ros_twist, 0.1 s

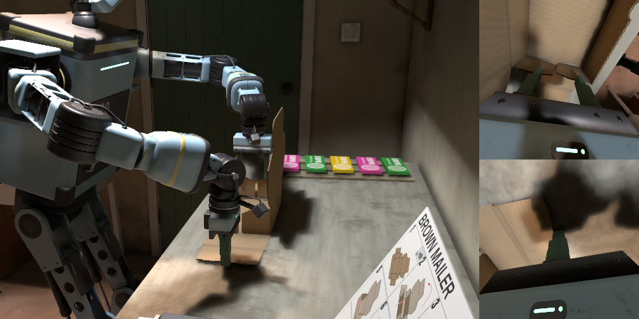R 508 -304 18, 1 -4 -100, 2 -100 4, 0. L 496 100 85, 1 2 -100, -100 -3 -1, 65. Base. Camera 741 -1236 556, -20 93 -30, 98 21 0

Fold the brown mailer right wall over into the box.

right_twist: {linear: {x: -0.004, y: 0.006, z: 0.044}, angular: {x: 0.48, y: 0.02, z: 0.07}}
right_gripper: {position: 0.000}
left_twist: {linear: {x: 0.000, y: 0.000, z: 0.000}, angular: {x: 0.00, y: 0.00, z: 0.00}}
left_gripper: {position: 0.066}
cmd_vel: {linear: {x: 0.000, y: 0.000}, angular: {z: 0.00}}
